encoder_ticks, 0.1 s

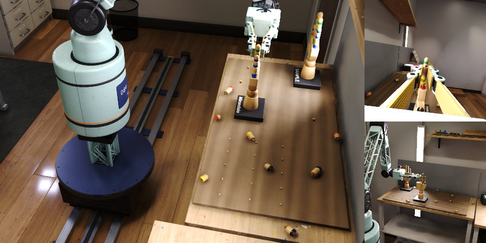R joints -15 44 117 -75 95 -18, 683 -159 243, -1 -100 0, -100 1 0, 17. Torso joints 12. Base. Camera 690 -1370 917, -16 75 -64, 98 21 0
1874,2550,3379,1195,3127,1842,17,12,0,0,2048

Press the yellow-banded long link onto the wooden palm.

1874,2558,3379,1194,3131,1850,0,12,0,0,2048
